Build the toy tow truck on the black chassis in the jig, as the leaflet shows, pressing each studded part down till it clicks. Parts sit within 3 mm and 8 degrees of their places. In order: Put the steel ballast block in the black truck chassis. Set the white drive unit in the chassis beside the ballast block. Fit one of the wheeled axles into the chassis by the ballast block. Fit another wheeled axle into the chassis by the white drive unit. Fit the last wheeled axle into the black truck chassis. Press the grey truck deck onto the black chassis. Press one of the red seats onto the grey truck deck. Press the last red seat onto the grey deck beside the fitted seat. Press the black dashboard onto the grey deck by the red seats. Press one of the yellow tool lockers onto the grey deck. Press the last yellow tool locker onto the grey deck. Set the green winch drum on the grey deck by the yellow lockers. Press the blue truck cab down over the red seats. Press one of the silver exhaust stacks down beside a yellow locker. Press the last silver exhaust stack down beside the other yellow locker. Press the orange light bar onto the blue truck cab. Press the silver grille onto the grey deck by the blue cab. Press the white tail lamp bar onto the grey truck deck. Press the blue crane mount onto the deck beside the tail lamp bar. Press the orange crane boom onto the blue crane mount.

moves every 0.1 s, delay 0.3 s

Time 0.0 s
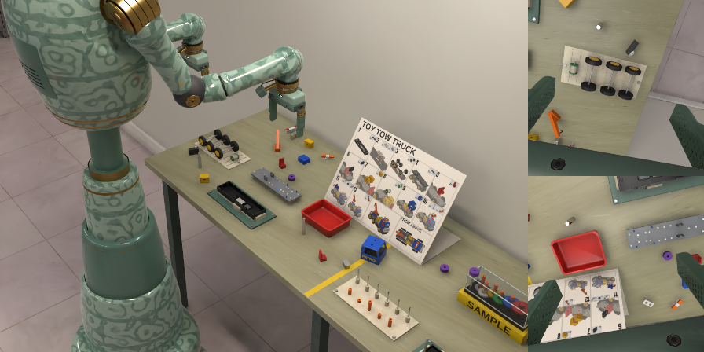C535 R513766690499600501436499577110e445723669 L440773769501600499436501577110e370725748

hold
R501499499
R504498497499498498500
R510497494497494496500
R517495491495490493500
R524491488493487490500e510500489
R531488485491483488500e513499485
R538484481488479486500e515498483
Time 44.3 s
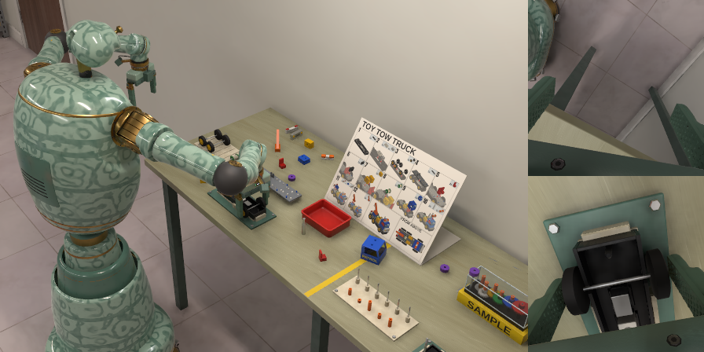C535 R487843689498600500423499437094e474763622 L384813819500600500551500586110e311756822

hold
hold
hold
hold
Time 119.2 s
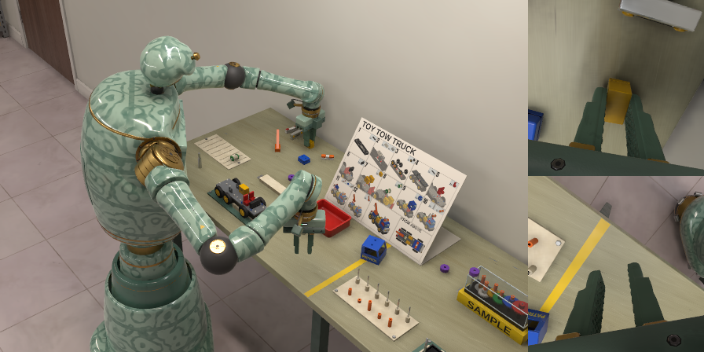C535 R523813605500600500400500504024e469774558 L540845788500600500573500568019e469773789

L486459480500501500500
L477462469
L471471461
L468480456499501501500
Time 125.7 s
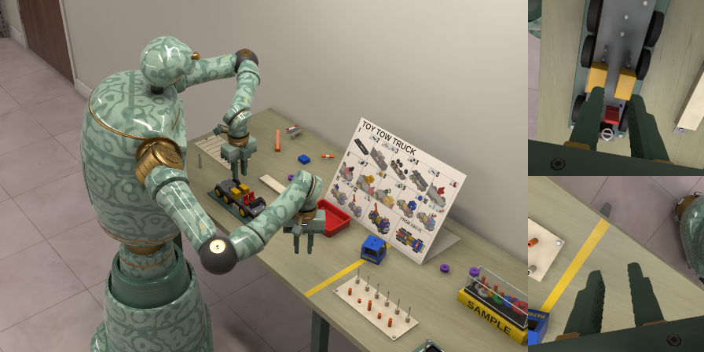C535 R523813605500600501400500504024e469774558 L478819704500600499578500562024e481754775

L508499511
hold
hold
L499500500
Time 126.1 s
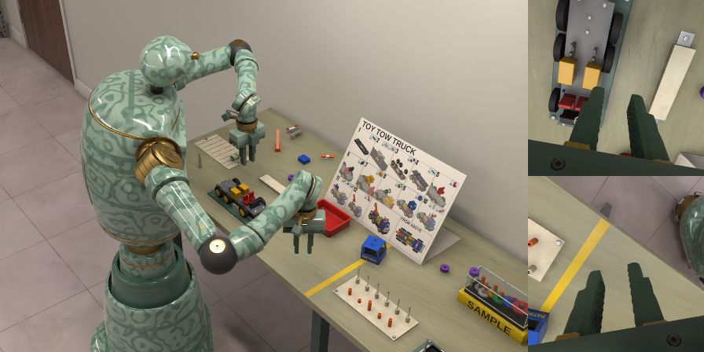C535 R523813605500600500400500504024e469774558 L484813712500600500578500562024e476750784

hold
hold
B498495509
B495486525
B491476543
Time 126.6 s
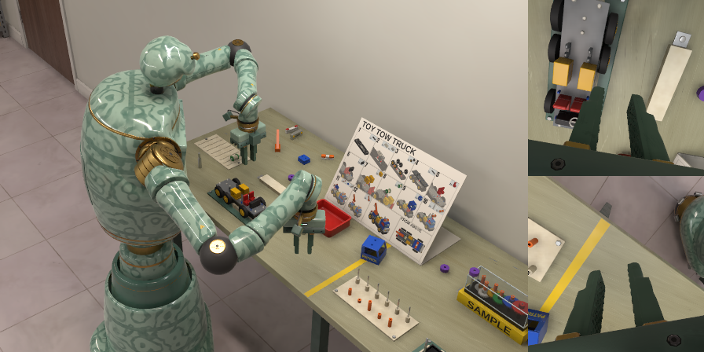C535 R523813605500600500400500504024e469774558 L484813713500600500578500562024e475750785

B489469556
B487463565
B487462567
B488464565
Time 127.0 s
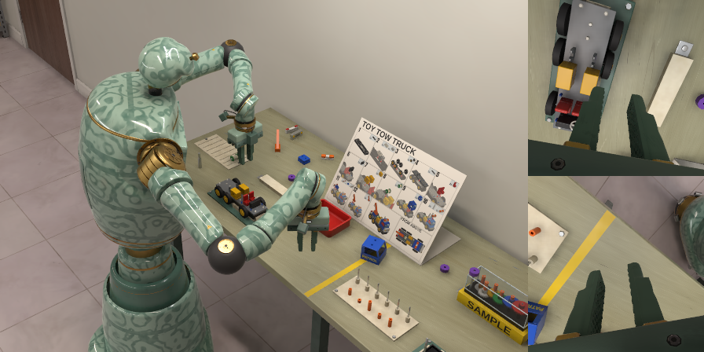C535 R527813608500600500400500497024e476774558 L481813714500600500574500567024e467750785

B489468557
B491475545
B494485528
hold
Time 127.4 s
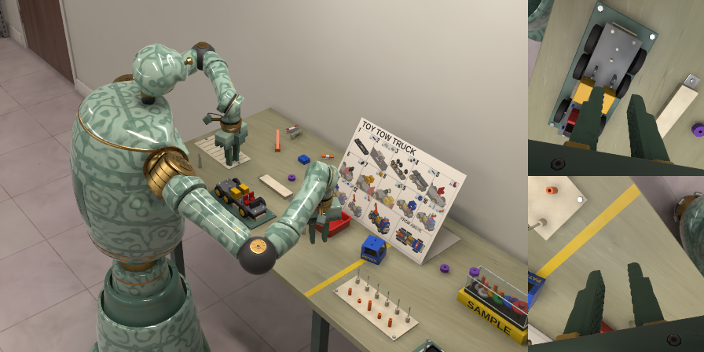C535 R535813617500600501402500478024e495774558 L470813712500600500560500580024e443750780

L500500502
hold
hold
hold
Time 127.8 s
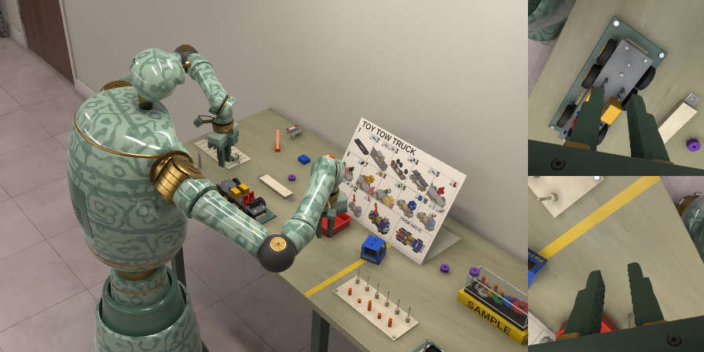C535 R539813622500600501405500469024e504774560 L465813711500600500552500585024e431750775

hold
hold
L500499508500503500532
L500499517500506500500
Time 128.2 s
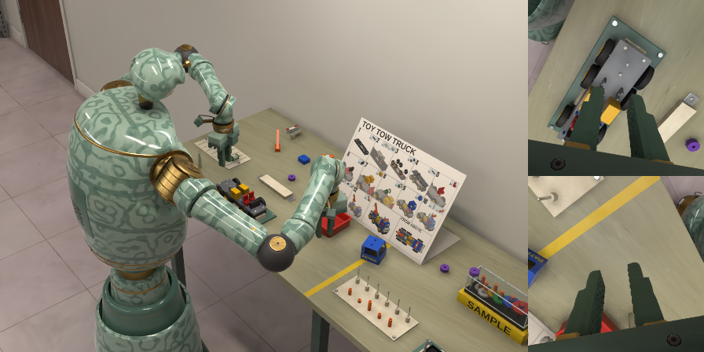C535 R539813622500600501405500469024e504774560 L465813711500600500553500585024e432750776

L501503530500507500500
L502508541500508500500
L503513547500508500500
L502515548500507500500
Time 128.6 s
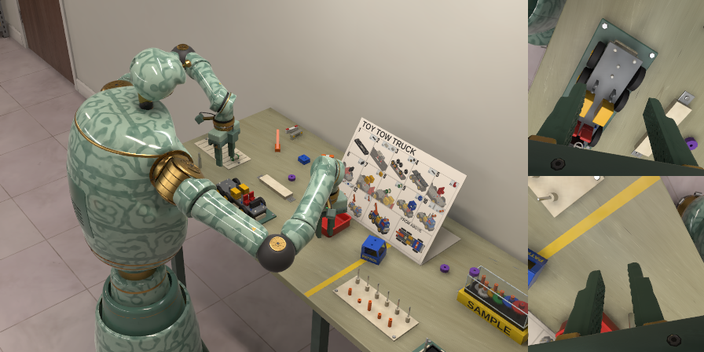C535 R539813622500600501405500469024e504774560 L465813716500600500557500582056e429751778

L502516549501507500500
L503516549501507500500
L503517549501507500500
L502518548501508500500
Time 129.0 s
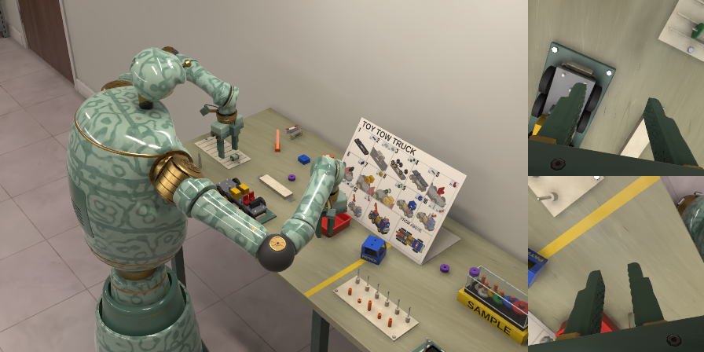C535 R539813622500600501405500469024e504774560 L467818736500600499566501575056e415756785

L502518544501508500500
L502517538500507500500
L502514527500506499500
L501511517501504499500
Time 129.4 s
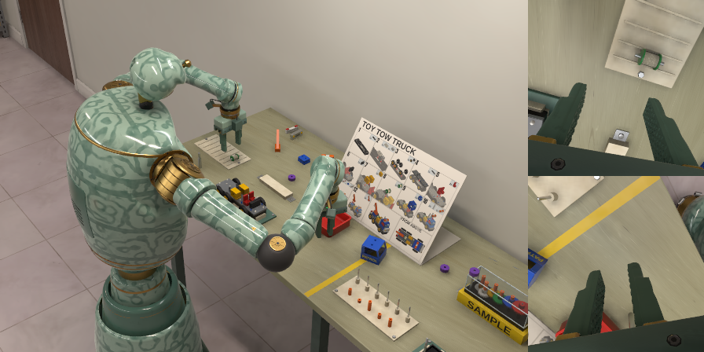C535 R539813622500600501405500469024e504774560 L469826756500600500574500567056e405761788

L500506507501502500500
L500502501
hold
hold
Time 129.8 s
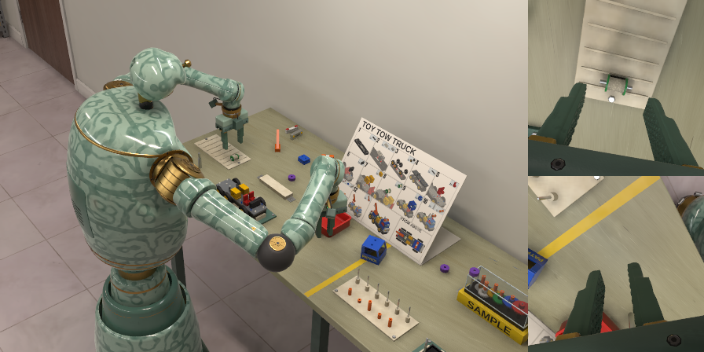C535 R539813622500600501405500469024e504774560 L469832766500600500579500562056e401765788

L501510498
L503520497
L503523498500499499500
L501520499500499499492
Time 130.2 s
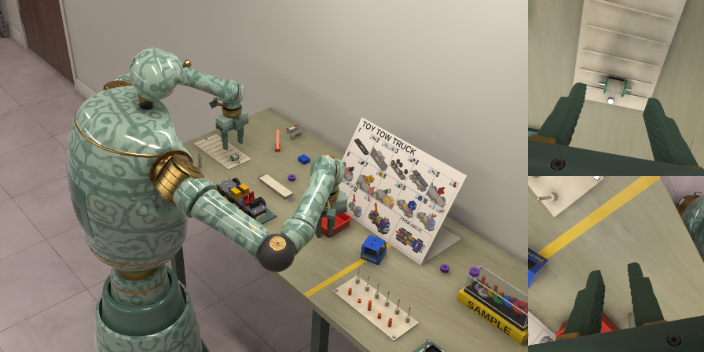C535 R539813622500600501405500469024e504774560 L470832766500600500579500562056e401765788

L499515499
L499510499
L500506500
L500503500
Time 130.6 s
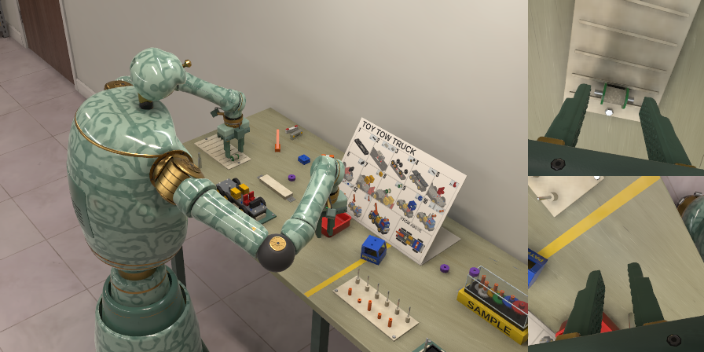C535 R539813622500600501405500469024e504774560 L471842765500600500578500562048e402770787

hold
hold
L500500500500500500460
L500500500500500500460
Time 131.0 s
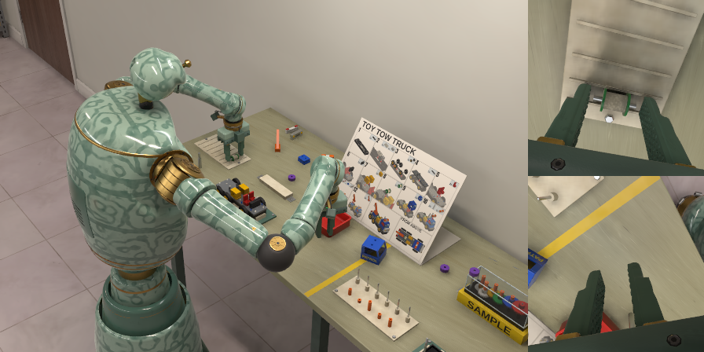C535 R539813622500600501405500469024e504774560 L471844765500600500578500562048e403771787

L499499500500500500461
hold
hold
L500500500
hold
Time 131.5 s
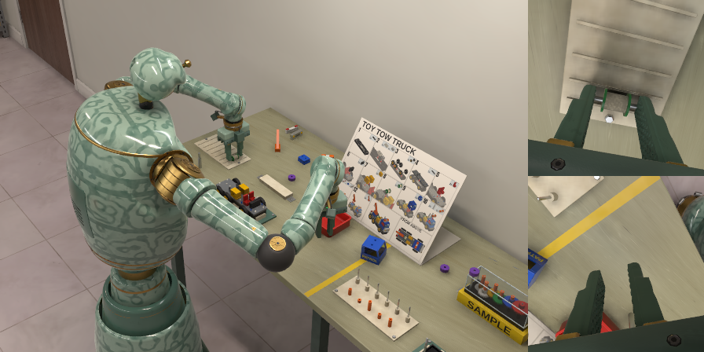C535 R539813622500600501405500469024e504774560 L470844765500600500578500562039e403771787

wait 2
L499490500
L500479498
L500467491
L501462482
L501466469
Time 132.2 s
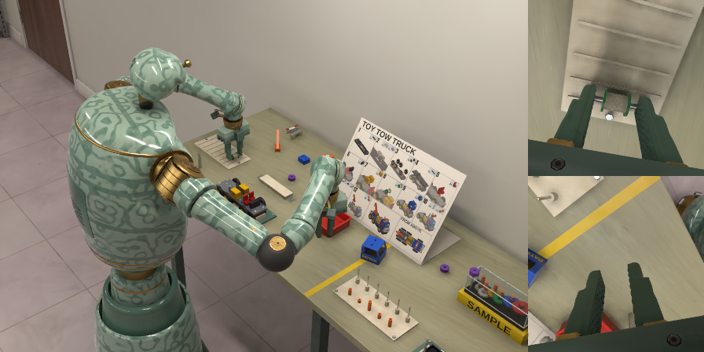C535 R539813622500600501405500469024e504774560 L471841765500600500578500562039e403771787

L501474458
L502484452
L502492450
L502497448
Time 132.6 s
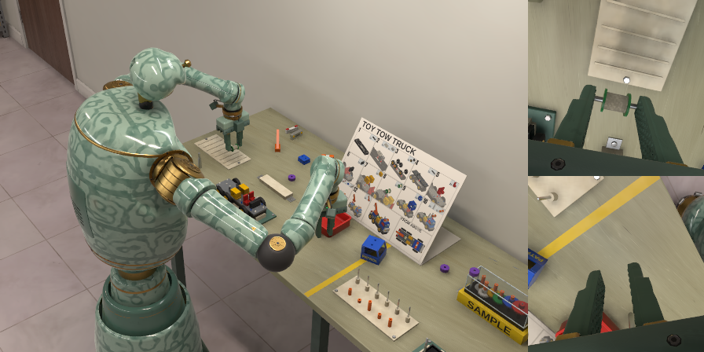C535 R538813622500600501405500469024e504774560 L471828756501600500578499562039e404764787

L502500448
L502501448
L502502449
L502501453
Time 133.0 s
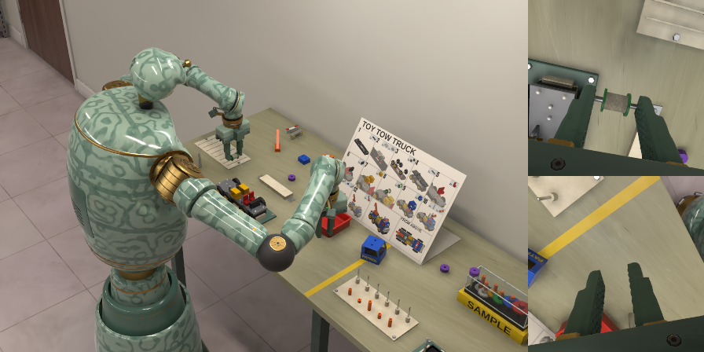C535 R539813622500600500405500469024e504774560 L471824735500600501578500562039e415762784

L501501458
L500501468
L500501478
L500500489
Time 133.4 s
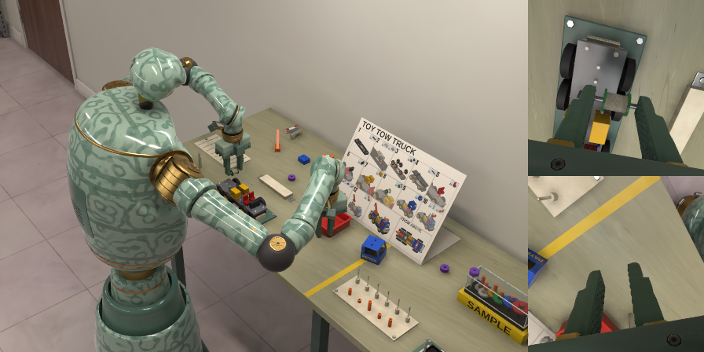C535 R539813622500600500405500469024e504774560 L472825714500600501578500562039e431762776

hold
hold
hold
hold
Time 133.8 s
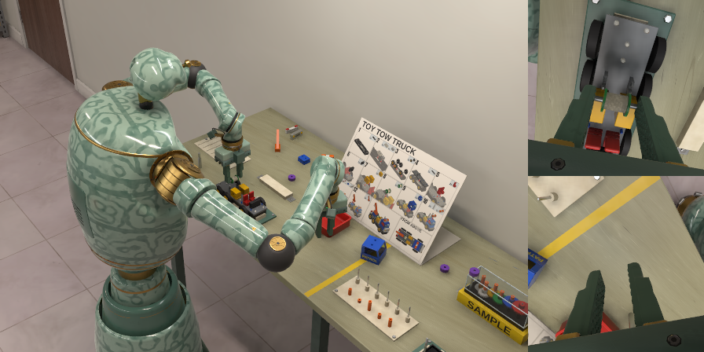C535 R539813622500600501405500469024e504774560 L472826706500600500578500562039e438762770

L499503502
L499507503
L499514503
L500519501
L500517500
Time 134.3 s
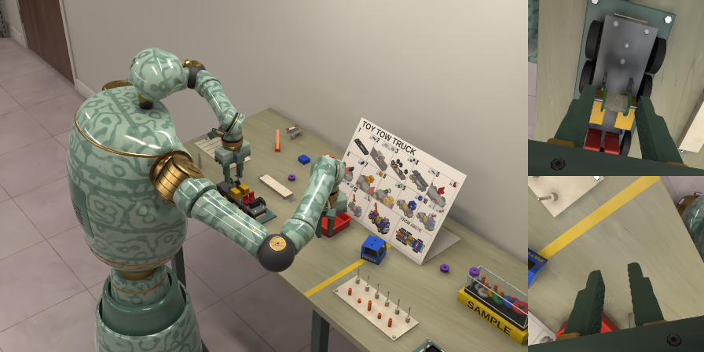C535 R539813622500600501405500469024e504774560 L472827707500600500578500562039e437763771

L500510500
L499506500
L499504500
hold
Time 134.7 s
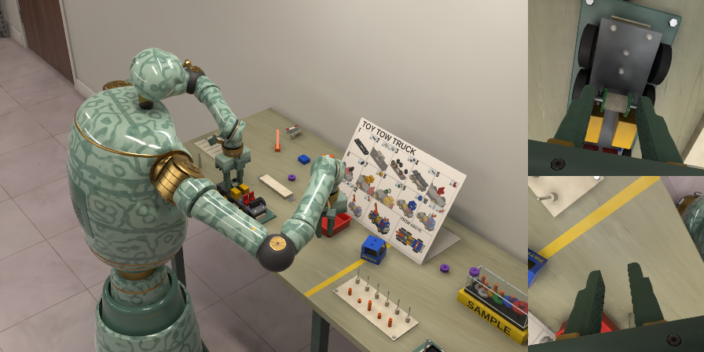C535 R539813622500600501405500469024e504774560 L472833707500600500578500562039e437767770

hold
L500500500500500499510
L500500500500500499505
hold
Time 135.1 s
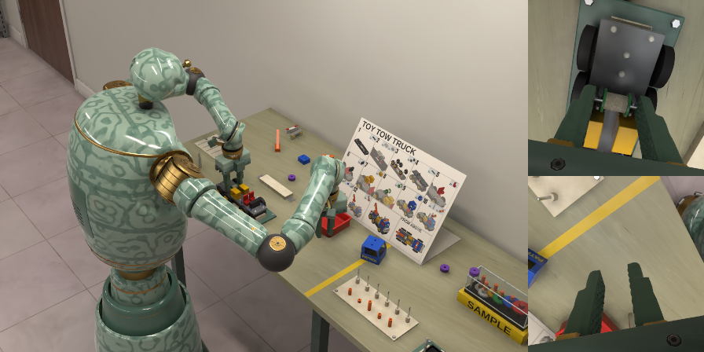C535 R539813622500600501405500469024e504774560 L472835707500600500578500562039e436769770

hold
hold
L499500500
hold
hold
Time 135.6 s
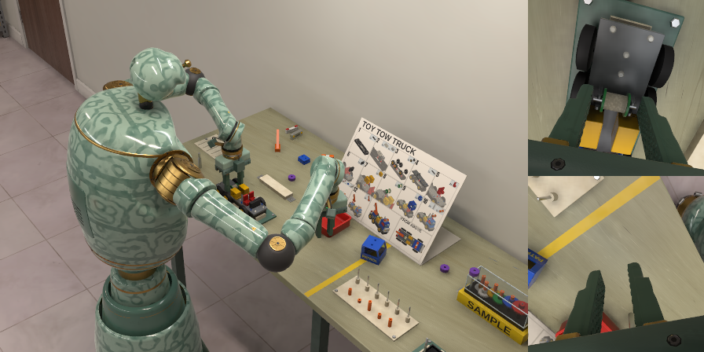C535 R539813622500600501405500469024e504774560 L472835707501600500578499562044e436769770

hold
R506499502500493500540 L500490500
R515499505500486500540 L498480502
R526504509500482500540 L492474512
R535510513500482500518 L484474524
R541515515499483499500 L478478534
R544517515499483499500 L474482539500500501500e456489527
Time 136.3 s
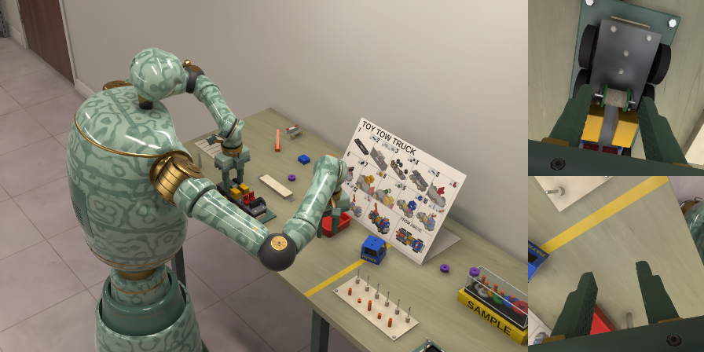C535 R542813623500600501408500460054e505775562 L471831708501600500578499562044e436766771

R544518515500483499500 L472485541e450494525
R543518514500482499500 L472487542
R540518513500482499500 L472489542
R535516512499483499500 L472489542
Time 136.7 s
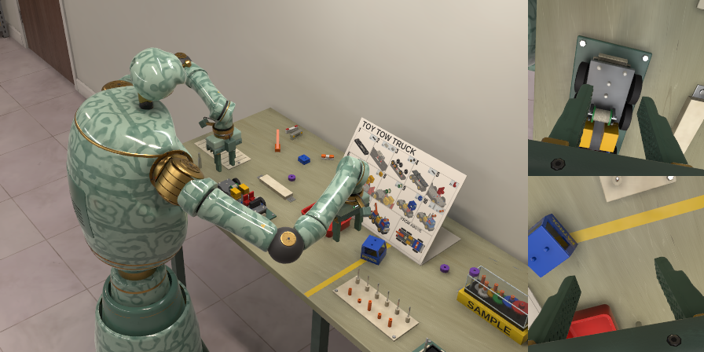C535 R558818629499600500421500438072e510782577 L463822721501600500578499562044e423759781

R526512509499486498500 L473490539
R517507505500490498500 L476491535
R509503502500495498500 L482493526
L488495517
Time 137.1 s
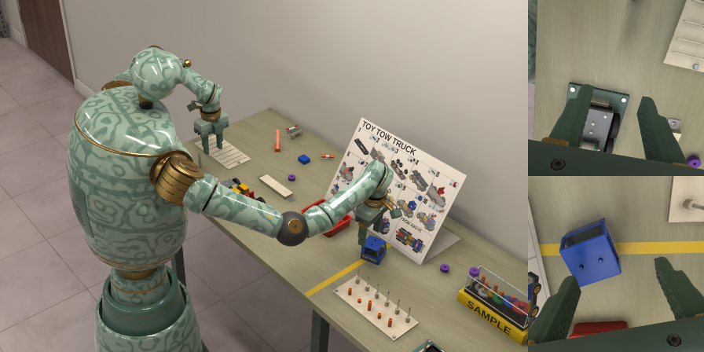C535 R575826634498600500439499421072e515784597 L452817738501600500578500562044e400757789

L494498509
hold
hold
hold
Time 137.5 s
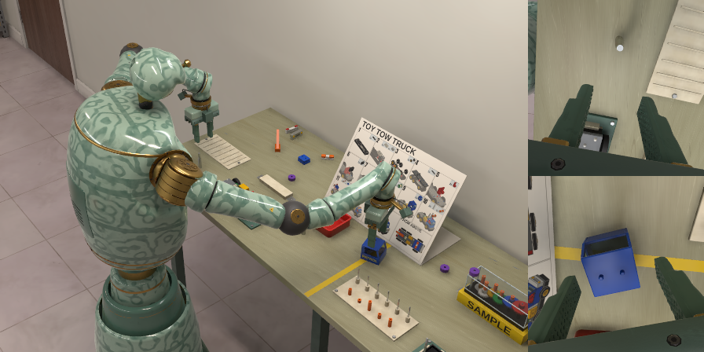C535 R579828636500600500447500415072e516782603 L445814750501600500578500562044e384755790

R498508505500499500500
R496516510
R497522509
R499522503
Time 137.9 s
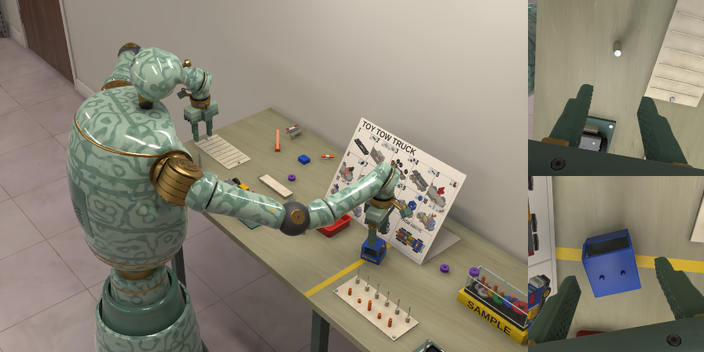C535 R580828636500600500447500415072e516782603 L444813751500600500578500562044e383755790

R500523500
R500523499500500500492
R500518499
R499512500
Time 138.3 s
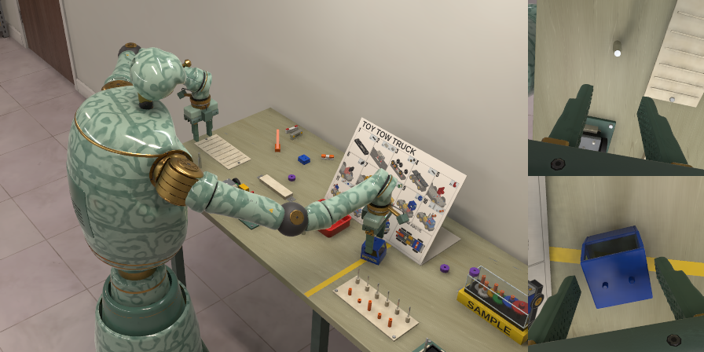C535 R579838639500600500448500415072e515785605 L445814751500600500578500562044e383755790

R499506500
hold
R500500500
R500500500501500499460
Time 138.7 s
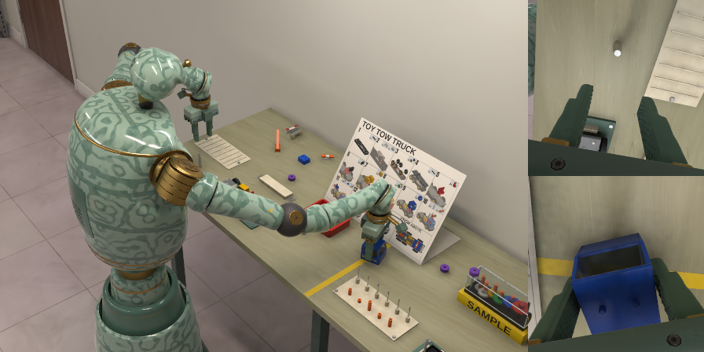C535 R579845639500600500448499415064e514787607 L445814751500600500578500562044e383755790

R500499500501500500460
R500499499500500500460
R500499500500500500490
R499500500500500500490
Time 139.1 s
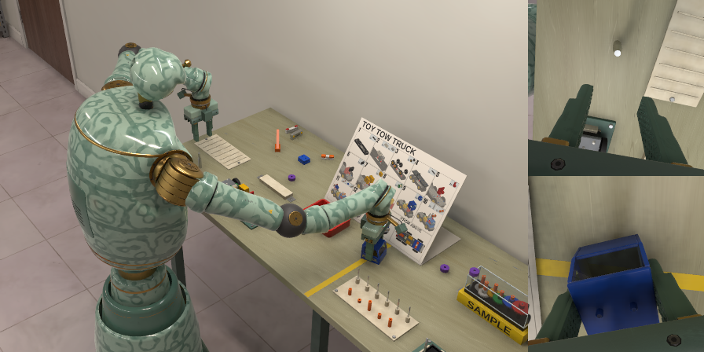C535 R579845639500600500448500415055e514787607 L445814751500600500578500562044e383755790

R499499500500500500490
hold
hold
hold
hold
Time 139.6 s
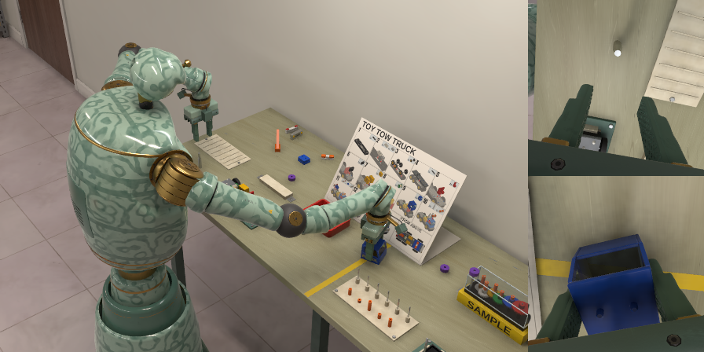C535 R579845639500600500448500415055e514787607 L445814751500600500578500562044e383755790

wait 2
R499490500500501500500
R497478501500502500500
R489466506500503500500
R478460511500504500500
R466464518500504500500
R457472523500505501500
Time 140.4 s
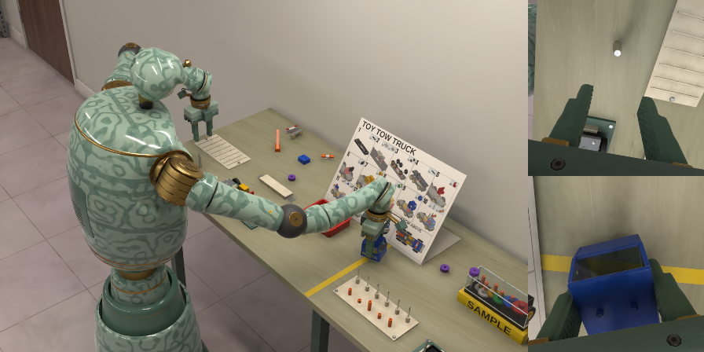C535 R578841639500600500447500415055e514787605 L445814751500600500578500562044e383755790

R451483526500505501500
R449489527500505501500
R447495528500505502500
R447497528500505502500
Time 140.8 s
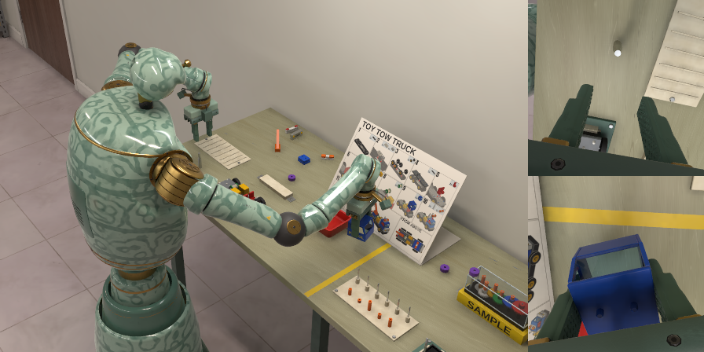C535 R566826646501600500442501419055e512789599 L444814751500600500578500562044e383755790

R447498528500505501500
R448497528500505501500e502498508
R448497529501505501500e502499513
R448498529501505501500e503497517
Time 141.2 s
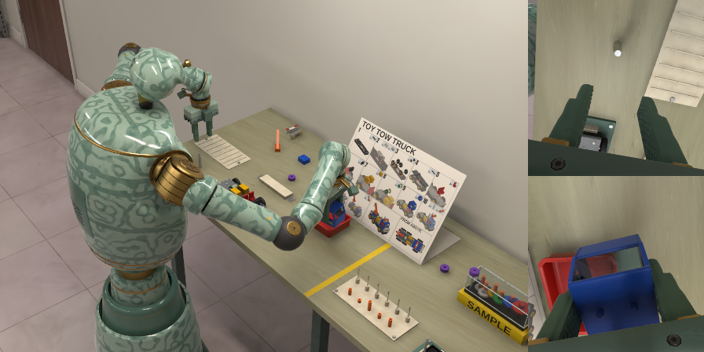C535 R544823658501600500436501423055e512789596 L444814751500600500578500562044e383755790

R448498528500505501500e504495521
R448497528500505501500e503494526
R447497529500505501500e501495530
R448498529500505501500
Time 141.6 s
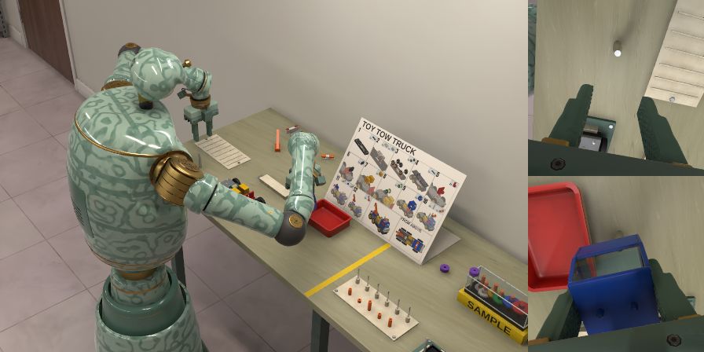C535 R523822670501600500430501428055e513788600 L445814751500600500578500562044e383755790

R450500527501505501500
R455502524501504501500
R466504518501504500500
R478505511500503500500
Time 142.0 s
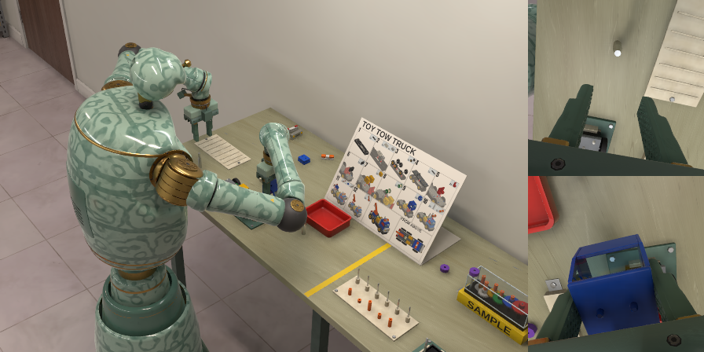C535 R502821681501600499425500433055e514785613 L444813751500600500578500562044e383755790

R489503506
hold
hold
R500500499
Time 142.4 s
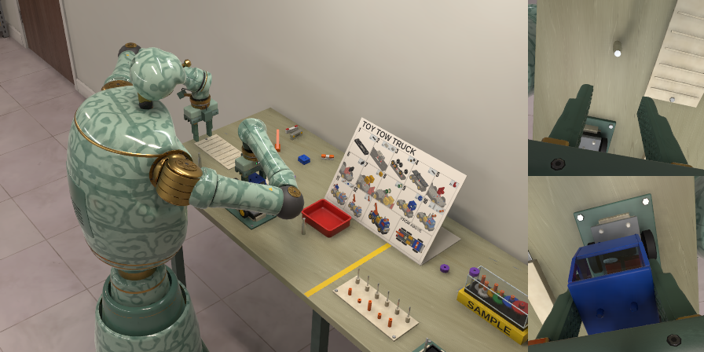C535 R487823689501600500422500438055e513784623 L444814751500600500578500562044e383755790

hold
R499502499e498505500
R498504499499500501500e497507501
R497510499
R499516500
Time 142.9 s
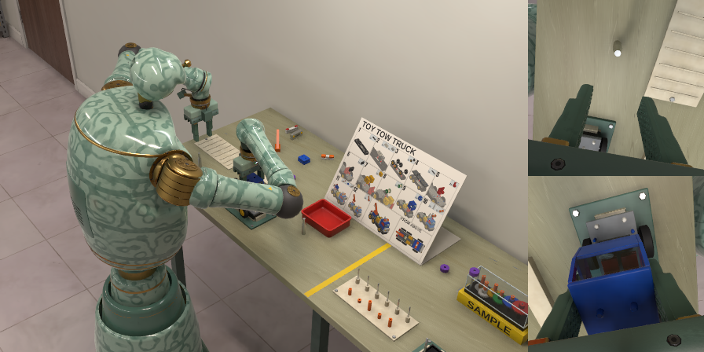C535 R486823690500600500422500438055e512785624 L444814751500600500578500562044e383755790

R499519500
R500518499
R500513499
R500508499
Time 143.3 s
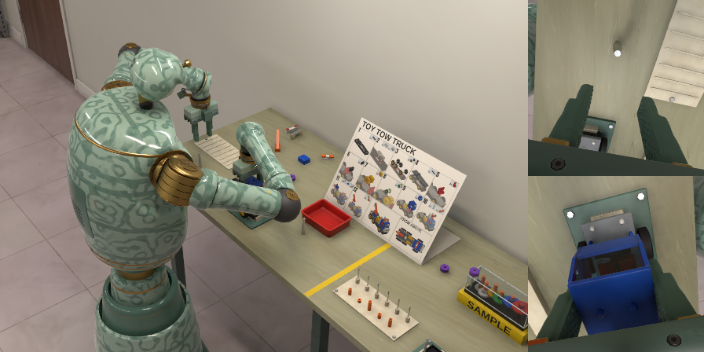C535 R486828690499600499422499438055e510789624 L444814751500600500578500562044e383755790

R500507500
R500510500
R500510500
R500509499
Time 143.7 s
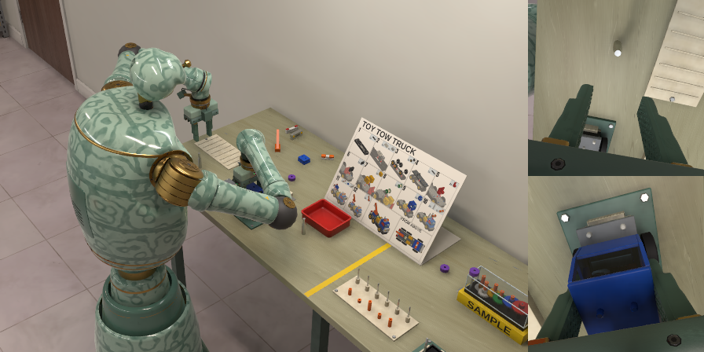C535 R486833690499600500422500438055e508793622 L444813751500600500578500562044e383755790

R500512499500500500500
R500513499
R500514499e492513497
hold
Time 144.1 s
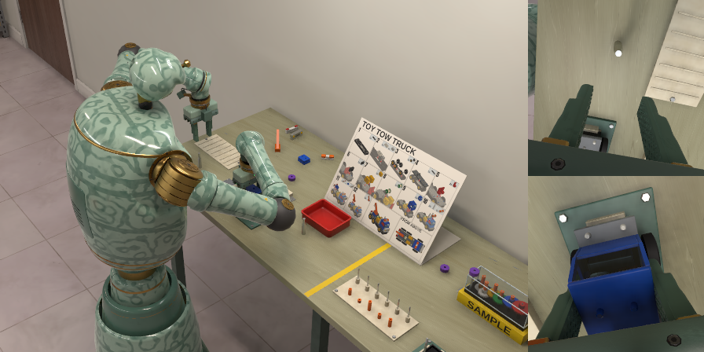C535 R486834690500600500422500438055e507795622 L444813751500600500578500562044e383755790

hold
hold
R500508499
R500503499
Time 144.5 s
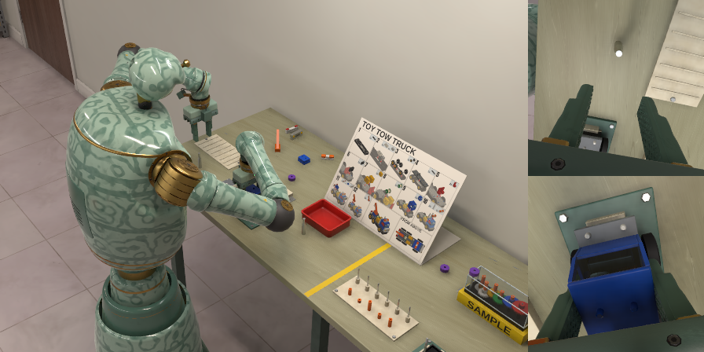C535 R486834690500600500422500438055e507795622 L444813751500600500578500562044e383755790

R500501499
R500501499500500500510
R500501499500500500507
hold
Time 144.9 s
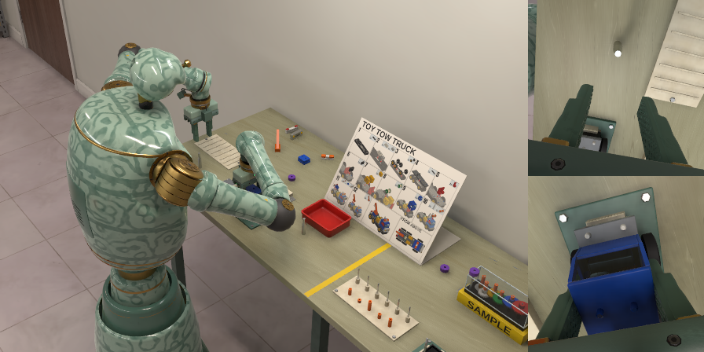C535 R486834690500600499422499438055e507795622 L444814751500600500578500562044e383755790

R500499500
hold
hold
hold
R499489500
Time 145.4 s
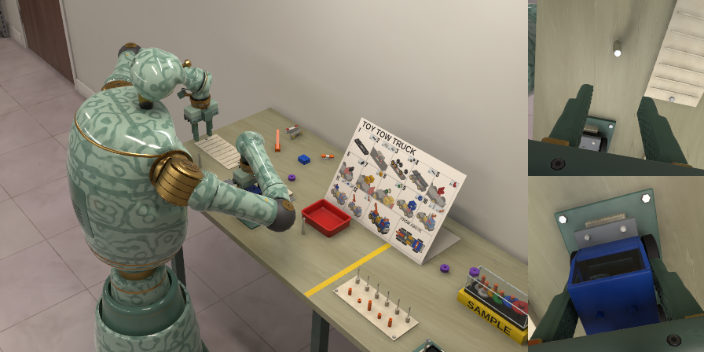C535 R486835690500600499422499438062e507795622 L444813751500600500578500562044e383755790

R499477500
R501464500
R505457497e516465504
R517464490
R529478483
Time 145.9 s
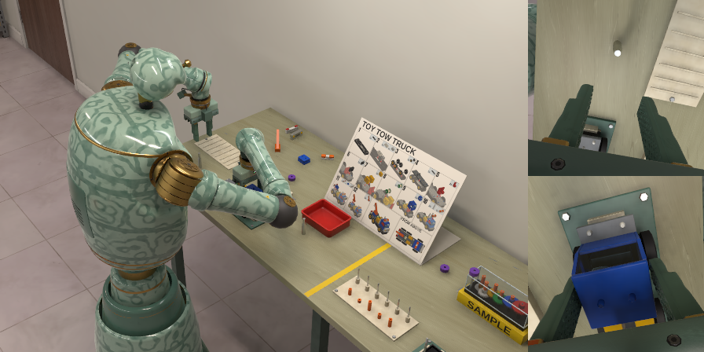C535 R486830690500600500422500438062e509791623 L444813751500600500578500562044e383755790

R540493478
R545504475500500500466e502509465
R547512474e497517465
R546515474e495518469
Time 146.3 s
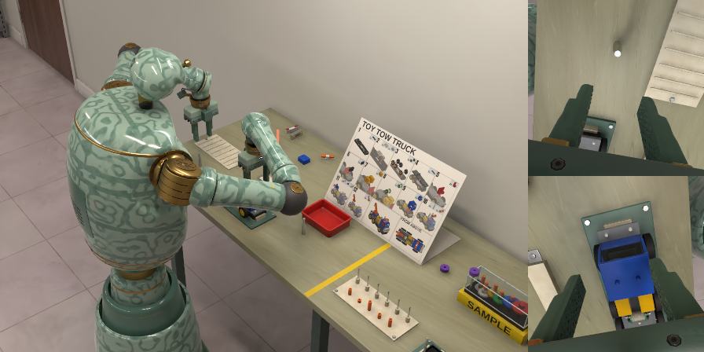C535 R492816686500600499422500438062e515779620 L444814751500600500578500562044e383755790

R544515475
R539514478
R530511483
R519507489
